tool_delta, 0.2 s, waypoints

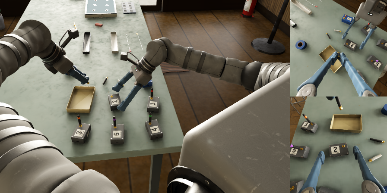R -86 644 721, -61 78 -16, -26 0 97, 102. L -212 539 705, 35 85 40, 62 11 -78, 6. Camera 677, 2 66 75, 100 -3 0

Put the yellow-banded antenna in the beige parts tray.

R513500459500500500500 L472483527504520487494
